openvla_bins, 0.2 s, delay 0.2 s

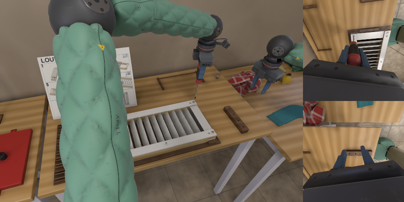R 493 -59 887, -1 72 70, 50 61 -62, 44. L 216 -122 853, 0 71 70, -4 70 -71, 29. Base. Camera 736, 1 -72 -70

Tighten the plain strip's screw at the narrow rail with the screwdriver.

128 128 128 128 128 128 101 127 135 134 129 126 130 0 128 128 128
